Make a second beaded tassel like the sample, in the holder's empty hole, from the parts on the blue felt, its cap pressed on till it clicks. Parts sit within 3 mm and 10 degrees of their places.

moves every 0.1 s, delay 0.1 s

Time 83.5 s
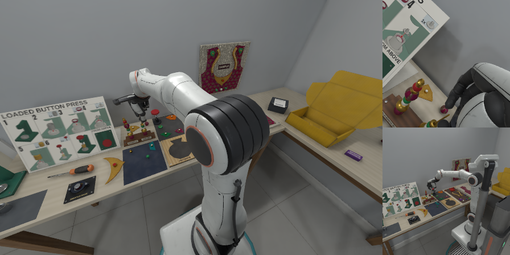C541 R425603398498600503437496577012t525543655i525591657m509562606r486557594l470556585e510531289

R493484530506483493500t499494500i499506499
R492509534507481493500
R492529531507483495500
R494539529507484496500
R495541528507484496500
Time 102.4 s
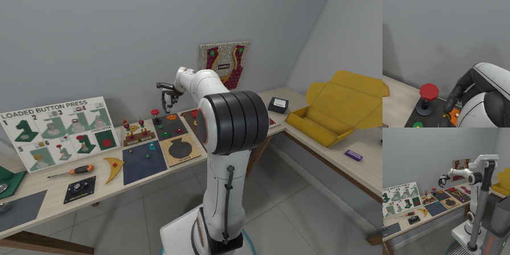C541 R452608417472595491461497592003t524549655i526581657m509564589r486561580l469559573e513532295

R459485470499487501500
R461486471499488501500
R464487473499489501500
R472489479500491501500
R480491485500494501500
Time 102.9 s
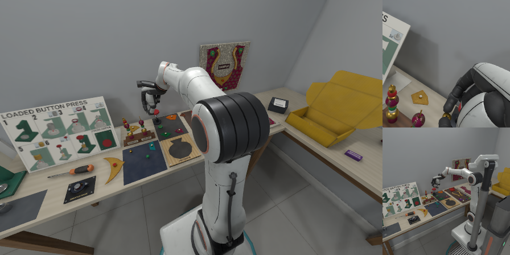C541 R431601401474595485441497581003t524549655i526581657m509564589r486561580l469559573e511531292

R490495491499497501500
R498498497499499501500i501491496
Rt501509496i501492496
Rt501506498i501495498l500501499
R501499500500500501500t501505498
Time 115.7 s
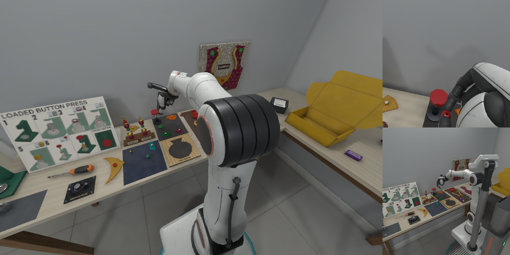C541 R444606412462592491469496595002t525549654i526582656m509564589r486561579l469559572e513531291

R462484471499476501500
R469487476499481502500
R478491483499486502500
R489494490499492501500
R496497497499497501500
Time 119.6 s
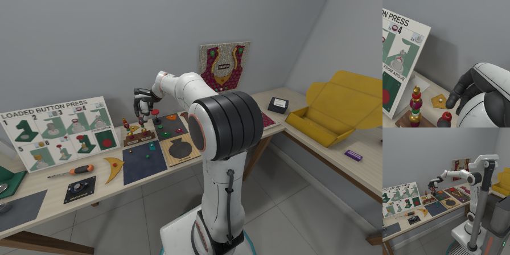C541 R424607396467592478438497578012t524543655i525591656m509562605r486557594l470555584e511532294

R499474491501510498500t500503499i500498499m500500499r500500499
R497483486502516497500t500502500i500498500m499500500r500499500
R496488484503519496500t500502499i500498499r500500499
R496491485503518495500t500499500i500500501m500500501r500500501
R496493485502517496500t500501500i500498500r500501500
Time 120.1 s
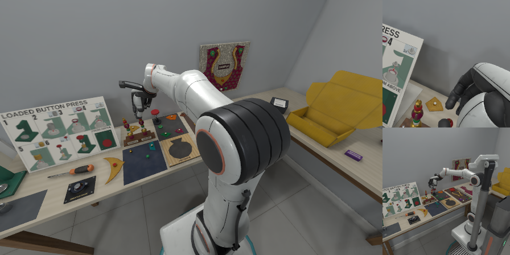C541 R423597391467594488459497591009t524545654i525589656m508562605r486557593l470555584e515530281

R495494485501518496500t500498500i500501500
R495496485501518495500t500500501i500499500
R495498485501519494500
R495503484500521494500
R493508482500524493500
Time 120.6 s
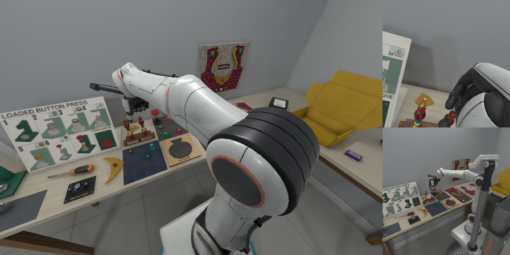C541 R420595384473596501493497600009t524545655i525589657m509562605r486557594l470556584e517530277

R492514480499527492500
R492520479498529492500
R492529481497528492500
R492537481496528492500
R492544480495529492500
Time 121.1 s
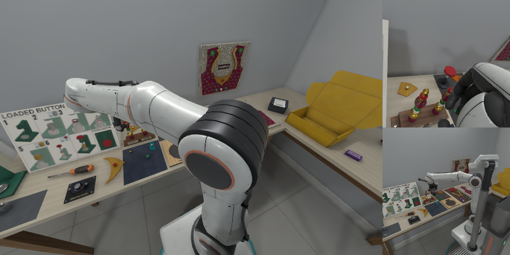C541 R417606374489599510544496590009t524545655i525589657m509562605r486557594l470556584e501532286

R493546480494529493500
R493548482494527494500
R495548485494523495500
R497542489495516497500
R499533493497508499500
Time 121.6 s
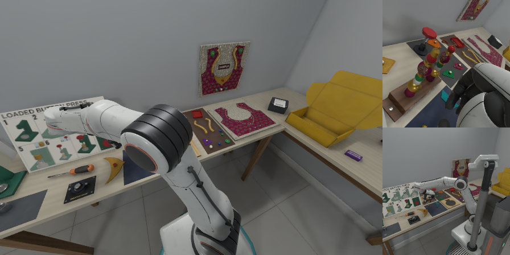C541 R414630365502600504581496559009t524545655i525589657m509562605r486557594l470556584e478542295

R501519497498503500500
R502507498
hold
hold
hold
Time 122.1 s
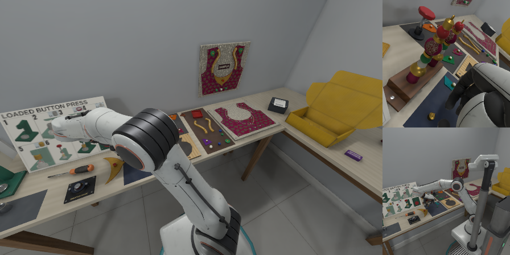C541 R414638363503600502583497555009t524545655i525589657m509562605r486557594l470556584e476543297

hold
hold
R502499501
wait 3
R499506505
R496514509
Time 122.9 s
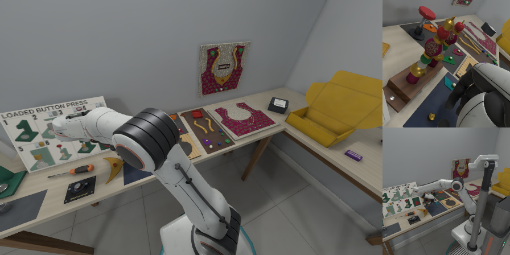C541 R414638364503600502583497555009t524545655i525589657m509561605r486557594l470556584e475544297

R497517508
R499514504
R500507501
R501501500
hold
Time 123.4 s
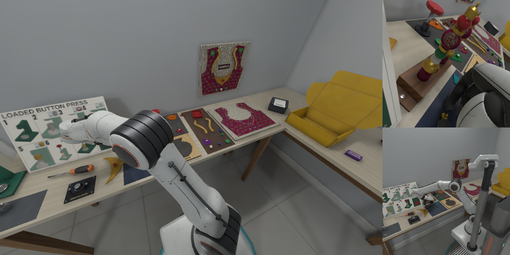C541 R412645367503600502583497555009t524545655i525589657m509562605r486557594l470556584e473546299

hold
Rt500503500i500497500
Rt500505500i500495500
Ri501495500
Rt500504500i501495500
Ri501495500
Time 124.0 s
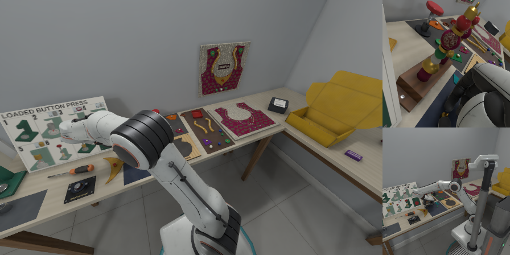C541 R412645367503600502583497555002t524550655i526584657m509562605r486557594l470556584e473546299

Rt500503500i500495500
Rt500503500i500495500
Rt500501498i500498498
Rt501503497i501497497m500500497r500500497l500500498
R501496499m500500495r500500496l500500496
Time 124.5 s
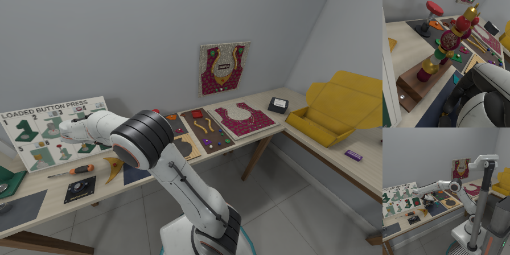C541 R412645367503600502583497555000t524551654i526580656m509562605r486557593l470556584e473546299

R501491499t500504499i500496499r500500496
R501484500i500496499m500500496r500500496l501501497
R501480500t500505499i501495499m500500496r500501496l501501497
R501480500t501506498i501495498m500500496r500501496l501501497
R502483500t501507497i501494497m500500496r500501496l500501497
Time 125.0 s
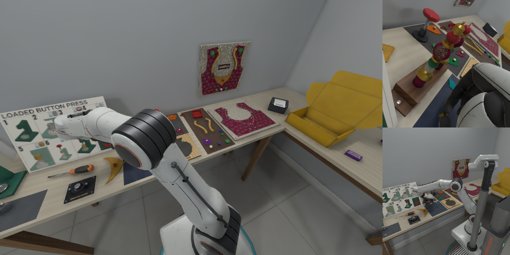C541 R412637367503600502583497555000t524552655i526579657m509562597r486558586l470557578e475544298

R501489500i501493497m500500496r499501496l500501497
Rt501505498i501495498m500500496r499501496l500501497
Rt501504498i501496498m500501497r499501497l500501498
Rr500502499
R503497500500498500500r500501500
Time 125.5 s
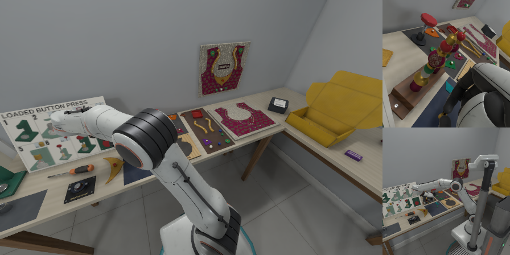C541 R412634367503600502583497555000t525552655i526579657m509563592r486559582l469558574e475544298

R509487503500491500500t500504498
R516474507500484500500
R523461510500477500500t500505498
R527456512501472500500i501495497m500501499r500501499
R528454513501471500500t501506497i501494497m500501498l500500499
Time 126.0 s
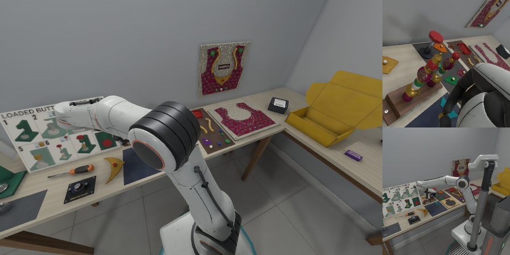C541 R421619372502600502560497580000t524552655i526579657m509563592r486560582l469559574e493535291

R527455514501470500500t501507497r500501498
R523459520501470500500t501508496i501493496l500501499
R518465527501471500500t501509496i501492496m500500499l501501499
R509475537500472501500
R502483543501473501500
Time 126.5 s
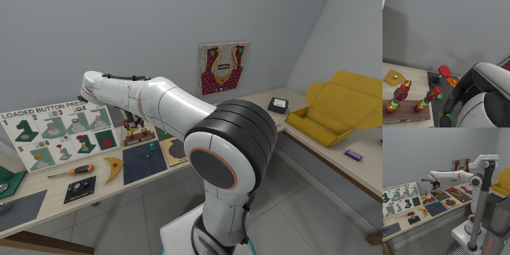C541 R431600385501600502507498600000t524552655i526579657m509564590r486561580l469559573e511530283

R498492537501480501500r499501499
R496496528502487501500
R497499515
R499500504
Rt501507496i501493496
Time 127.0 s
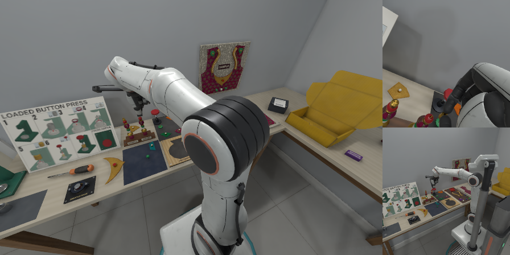C541 R430597397500600503485497599000t524552655i526579657m509564589r485561580l469560573e509531286

Rt501505498i501495498
R501500500500500501500t501504498i501496498m500500501r500500501
Rm500500502r500499501l501499501
R498502500r500499502l501499502
R492507499m500499502
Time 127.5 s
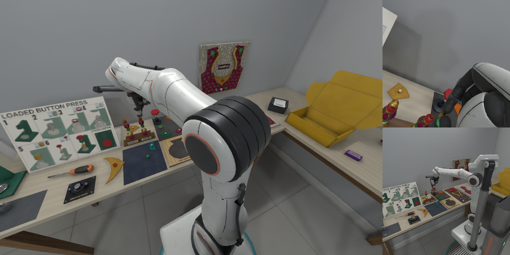C541 R429598397499600503485496599000t524552655i526579657m509564591r486560581l469559573e509531286

R491511499
R496511500
R500506500
R501502499
hold
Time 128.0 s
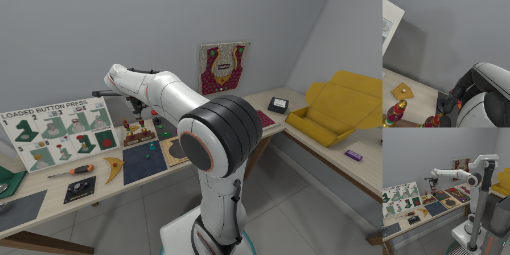C541 R426603397499600503485496599000t524552655i526579657m509563592r486560582l469559574e508531288

hold
hold
R501503500t501506497i501494497
R501507500t501507496i501493496m500501499r500500499l500500499
R501510499t501508496i501492496m500501498r500501498
R501512499t501510496i501491496
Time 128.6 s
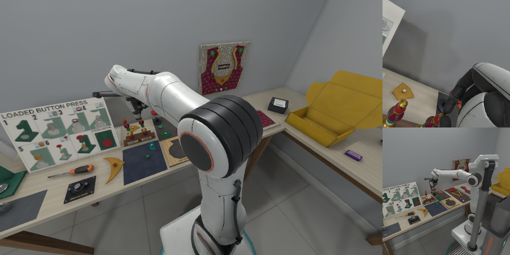C541 R426603398499600504485496599000t524551654i526579656m509563592r486560581l469559574e508531288

Rt502512496i502490495m500500498l501501499
Rt501513495i502488494
R501504500t502515494i503487493r500500499
R501497500t502516494i503485493
R501493500t502516493
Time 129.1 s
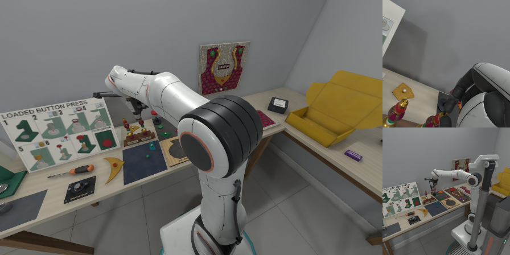C541 R426603397499600504485496599000t524552655i527579657m509563589r486561580l469559573e507531288

R501491499m500501500
R501493499t501512494i501488493m500501499l500500499
Rt501507496i500493496r500501499
hold
hold
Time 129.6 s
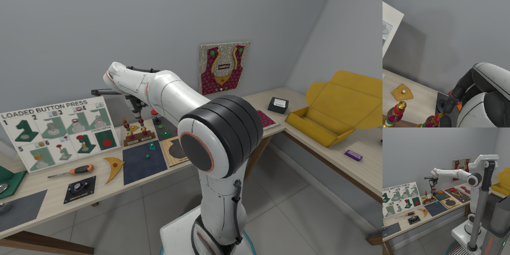C541 R426601397499600504485496599000t524552655i526579657m509564588r486561579l469559572e508531288

R501504500
R501507500t501506497i501495497
R501506499t500502499i500498499
Rt500499500i500501500
Rt500498500
